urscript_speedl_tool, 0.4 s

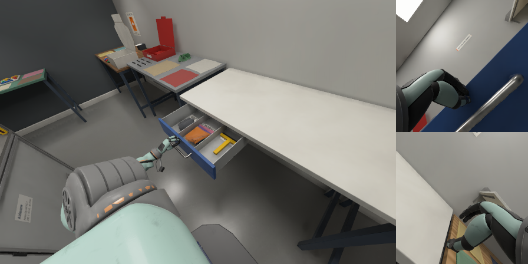R 500 370 50, 40 85 35, 64 -53 56, 52, tips 13 7 104, 17 71 105, 4 71 105. L -184 551 468, 66 49 57, -37 87 -32, 2, tips 12 -31 104, 17 -46 104, 4 -45 105. Base. Head 50 40. Camera 1324, -10 72 69, 99 13 0

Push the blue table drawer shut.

speedl(in_tool([0.000, 0.000, 0.001, 0.00, 0.00, 0.00]), a=5) # right
rq_move(91) # right
set_thumb([0.000, 0.000, 0.000]) # right
set_index([0.000, 0.000, 0.000]) # right
set_middle([0.000, 0.000, 0.000]) # right
speedl(in_tool([-0.001, -0.043, 0.080, 0.12, 0.00, 0.01]), a=5) # left
rq_move(239) # left
set_thumb([0.000, 0.000, 0.000]) # left
set_index([0.001, -0.006, 0.003]) # left
set_middle([-0.002, -0.003, 0.000]) # left
set_base([0.000, 0.000, 0.000])
set_head([0.00, 0.00])
